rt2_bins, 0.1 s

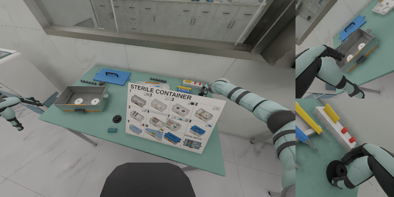R 634 -417 15, 0 0 -100, 97 -25 0, 43, tips 13 12 104, 18 67 105, 4 68 106. L 321 441 251, 0 0 -100, -100 0 0, 81, tips 13 10 103, 18 -89 104, 3 -90 105. Base. Head 0 44. Camera 140 1 580, 62 0 -78, 0 -100 0

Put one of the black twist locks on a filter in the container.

0 128 128 128 128 128 128 141 128 131 128 128 125 128 128 126 128 128 128 128 128 128 128 0 128 128 128 128 128 128 128 128 128 128 128 128 128 128
